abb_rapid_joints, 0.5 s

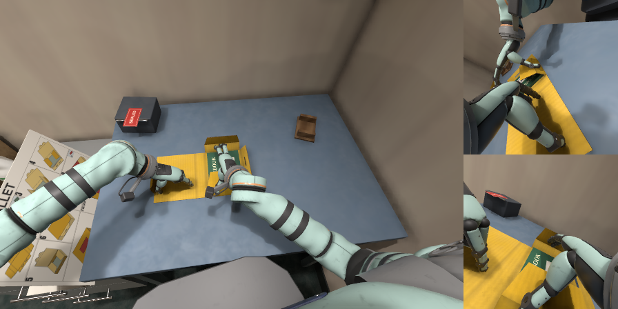R joints 8 17 -33 112 3 -69 85, 449 -90 811, 31 32 -90, 94 -25 24, 81, tips 13 -31 89, 18 109 90, 3 110 91. L joints 48 33 -57 86 98 -65 -29, 435 35 791, 0 -1 -100, 4 100 -1, 55, tips 15 7 102, 13 -84 105, 5 -37 63. Torso joints 274. Base. Head -17 50. Camera 111 -23 1390, 54 -19 -82, -29 -96 3
T_ROB_R: MoveAbsJ [8.0,17.0,-33.4,112.3,2.9,-68.7,84.8], vmax, fine, tool0;
T_ROB_R: g_MoveTo 80.6;
T_ROB_R: Set_thumb [12.9,-31.0,88.9];
T_ROB_R: Set_index [17.6,109.3,90.1];
T_ROB_R: Set_middle [3.3,110.0,91.4];
T_ROB_L: MoveAbsJ [47.8,33.2,-57.5,85.8,97.9,-65.4,-29.2], vmax, fine, tool0;
T_ROB_L: g_MoveTo 54.8;
T_ROB_L: Set_thumb [15.4,7.0,102.1];
T_ROB_L: Set_index [13.1,-83.9,105.2];
T_ROB_L: Set_middle [5.1,-36.8,62.8];
Set_torso [273.7];
Set_base [0.0,0.0,0.0];
Set_head [-16.9,50.2];

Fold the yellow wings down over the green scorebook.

T_ROB_R: MoveAbsJ [7.5,16.8,-33.4,113.3,2.8,-69.2,84.6], vmax, fine, tool0;
T_ROB_R: Set_thumb [12.6,-30.4,89.6];
T_ROB_R: Set_index [17.6,108.9,90.2];
T_ROB_R: Set_middle [3.4,109.6,91.5];
T_ROB_L: MoveAbsJ [47.8,33.0,-57.8,85.2,97.4,-65.5,-29.2], vmax, fine, tool0;
T_ROB_L: g_MoveTo 40.3;
T_ROB_L: Set_thumb [16.9,6.3,102.3];
T_ROB_L: Set_index [13.7,-74.3,106.7];
T_ROB_L: Set_middle [5.1,-36.9,62.8];
Set_base [-0.1,0.0,0.0];
Set_head [-16.8,50.1];
